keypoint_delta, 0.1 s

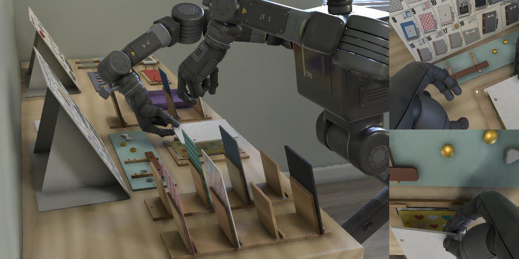R -56 482 1391, 92 26 -29, -18 95 26, 1, tips 15 37 124, 24 53 126, 8 54 126, -10 43 56, -22 41 51. L 15 346 1232, 18 89 41, 90 -31 29, 34, tips 15 -23 124, 24 -71 125, 7 -71 125, -10 -40 66, -21 -39 59. Base. Camera 531, 0 33 94, 100 0 0

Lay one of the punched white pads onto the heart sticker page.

R501498499500496500498504502t500499499i500502499m499502499r500500500l500500500 L500500500504498501496501499t500501500i500500500m500500500l499500499 B500500500
